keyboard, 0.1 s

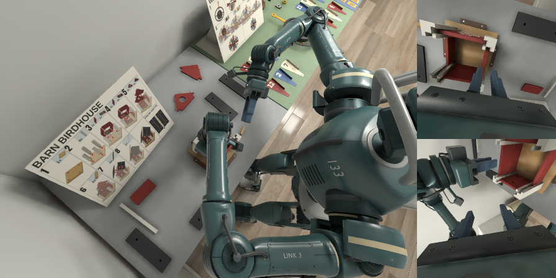R 185 578 312, -18 51 -84, 11 86 50, 59. L 68 679 234, -1 100 1, -60 0 -80, 20. Base. Camera 819, 9 92 37, 99 -10 0

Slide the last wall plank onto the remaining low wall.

L> a16 r2 s13 i1 j2 z40
